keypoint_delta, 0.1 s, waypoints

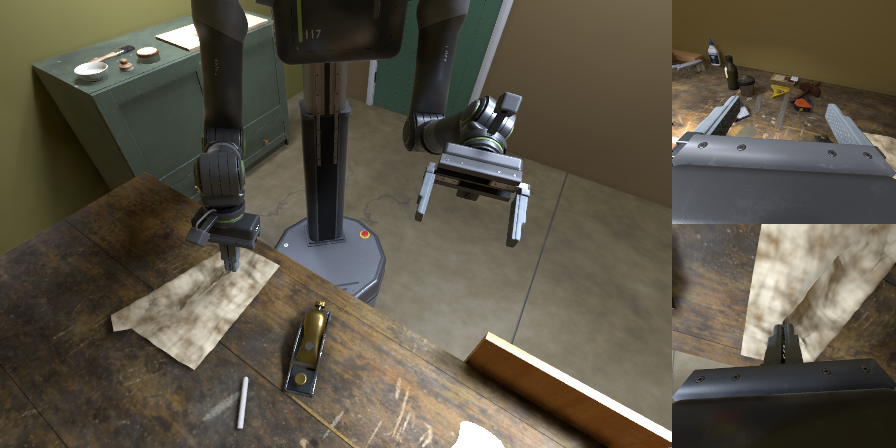R -196 555 392, -8 99 -15, -99 -6 15, 2. L 181 328 303, -35 18 -92, -93 0 36, 110. Camera 618, 2 74 67, 100 -2 0

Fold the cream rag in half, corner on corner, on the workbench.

R543518510495502515486497503 L500500501499499499499499499
